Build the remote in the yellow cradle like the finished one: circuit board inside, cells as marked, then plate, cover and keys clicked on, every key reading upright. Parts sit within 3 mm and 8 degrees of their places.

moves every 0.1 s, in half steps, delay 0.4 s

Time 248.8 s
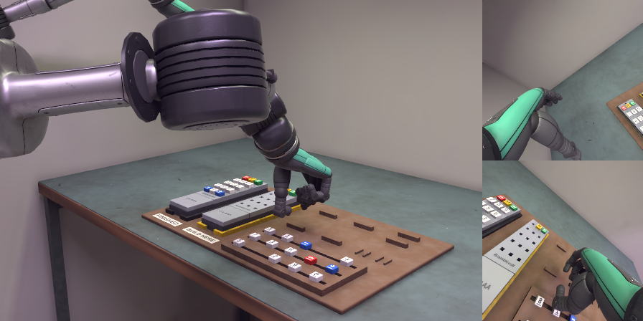C515 R523580462501600501575499566016t517526606i517569608m506544574r490540566l478539559e490509360 L472522548500600499428499430096t515512623i521394624m504394625r487393622l472396602e374500519

R505516442
R503512472
R501506492
hold
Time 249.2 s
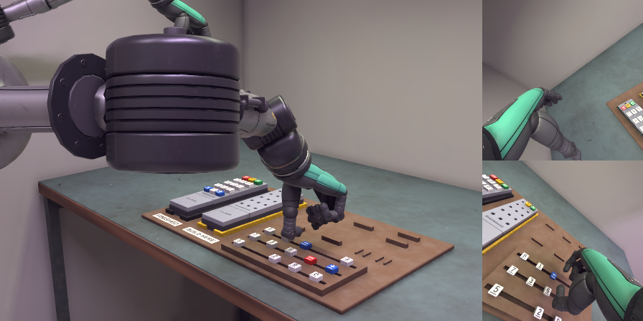C515 R524580439500600501575499566016t517526606i517569608m506544574r490540566l478539559e483515340 L472522548500600499428499430096t515512623i521394624m504394625r487393622l472396602e375501519

hold
R498510504500498500500i500497500
R496520508t501503500i501494500
R497524505500498500500
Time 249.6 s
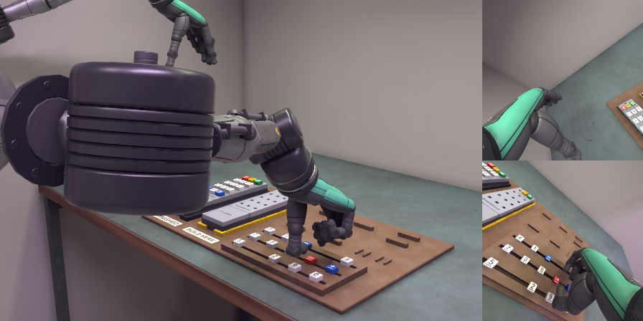C515 R525582434500600500575500567016t517526606i517569608m506544574r490540566l478539559e481516337 L472522548500600499428499430096t515512623i521394624m504394625r487393622l472396602e374501519

R498516501t501504500i501494499
R500508500t500503500i500494500
Ri500495500
Rt500502500i501495500
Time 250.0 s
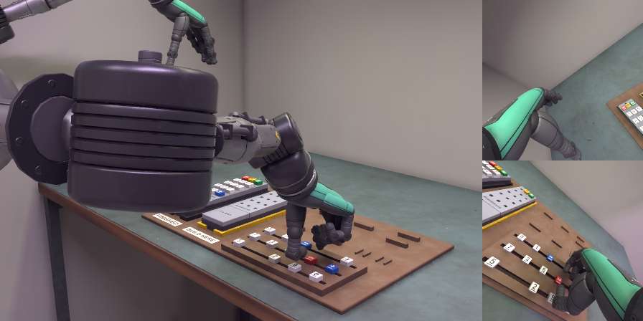C515 R524585435500600500574500567013t517527606i518565608m506544574r490540566l478539559e482516339 L472522548500600499428499430096t515512623i521394624m504394625r487393622l472396602e374501519

Rt500503500i501494500
Rt500504500i501494500
Rt500504500i500500499
R499498498t500501499i500498498
